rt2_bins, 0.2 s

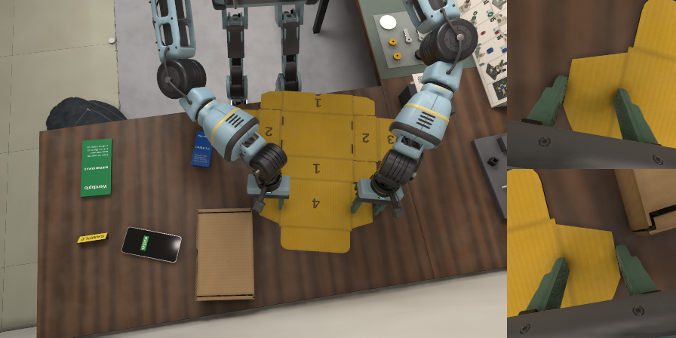R 650 -45 17, 35 2 -94, -14 -99 -8, 56. L 686 233 18, 35 -13 -93, -14 -99 8, 56. Base. Camera 810 -111 1008, -26 3 -96, 8 100 1

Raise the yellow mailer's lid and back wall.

0 129 129 130 128 128 128 127 128 126 130 128 128 128 128 128 128 128
